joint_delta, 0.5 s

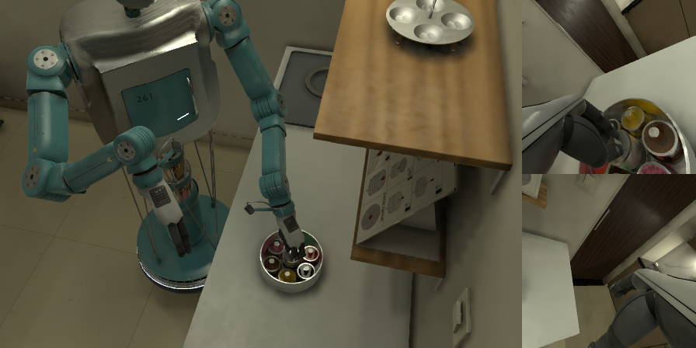R joints 69 23 -48 101 37 -102 49, 547 -125 392, 0 0 -100, 100 0 0, 96, tips 15 -12 123, 21 106 124, 4 106 125. L joints 33 15 -37 72 4 -57 41, 573 175 77, 5 0 -100, -100 -8 -5, 7, tips 16 -35 124, 21 -57 126, 4 -57 126. Torso joints 402. Base. Camera 1162 -214 1319, -56 28 -78, 47 88 -2

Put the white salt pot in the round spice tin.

L503494482451491545519493t501489496i499507498m500505498 B500500500
